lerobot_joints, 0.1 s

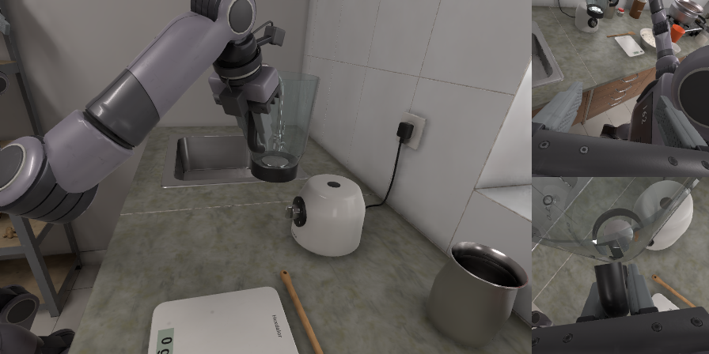R joints 120 81 -74 63 -94 105 -21, 399 -641 292, 51 5 -86, 7 -100 -1, 22. L joints 92 19 -16 110 -69 97 26, 275 62 439, 1 -88 -48, -98 -10 15, 94. Torso joints 315. Camera -16 -900 444, 78 44 -44, 52 -85 6
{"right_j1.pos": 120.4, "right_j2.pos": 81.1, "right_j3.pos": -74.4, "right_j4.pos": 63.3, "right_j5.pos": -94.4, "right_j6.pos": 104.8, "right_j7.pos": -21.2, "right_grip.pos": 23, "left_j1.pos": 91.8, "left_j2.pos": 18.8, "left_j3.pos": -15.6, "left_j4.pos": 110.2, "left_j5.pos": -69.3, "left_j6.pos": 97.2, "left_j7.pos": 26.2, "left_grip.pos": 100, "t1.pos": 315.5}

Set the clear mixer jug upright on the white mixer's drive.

{"right_j1.pos": 122.5, "right_j2.pos": 79.2, "right_j3.pos": -77.5, "right_j4.pos": 64.0, "right_j5.pos": -98.6, "right_j6.pos": 101.4, "right_j7.pos": -9.5, "right_grip.pos": 0, "left_j1.pos": 91.7, "left_j2.pos": 18.9, "left_j3.pos": -15.4, "left_j4.pos": 110.4, "left_j5.pos": -69.2, "left_j6.pos": 97.2, "left_j7.pos": 26.2, "left_grip.pos": 100, "t1.pos": 315.9}
